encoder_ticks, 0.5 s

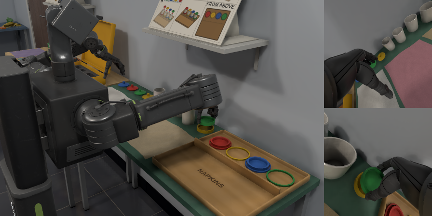R joints 101 16 -113 82 66 -59 78, 627 -21 55, 0 0 -100, 100 0 0, 69, tips 13 0 105, 20 83 106, 5 81 105, -8 34 48, -18 34 44. L joints 134 98 -111 124 81 -79 27, 415 405 182, 0 0 -100, -100 0 0, 81, tips 13 10 103, 18 -89 104, 3 -90 105, -11 -90 102, -24 -88 86. Torso joints 607. Base. Camera -224 -891 645, 53 74 -41, 81 -58 0
3201,2226,761,2976,2801,1381,2935,69,13,0,105,20,83,106,5,81,105,-8,34,48,-18,34,44,3575,3164,780,3455,2971,1152,2351,81,13,10,103,18,-89,104,3,-90,105,-11,-90,102,-24,-88,86,607,0,0,2048

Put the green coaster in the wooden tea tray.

3236,2364,737,3080,2793,1406,2903,55,13,12,105,20,79,107,5,73,105,-9,35,47,-18,35,43,3575,3165,780,3456,2970,1153,2351,81,13,10,103,18,-89,104,3,-90,105,-11,-90,102,-24,-88,86,608,0,0,2048
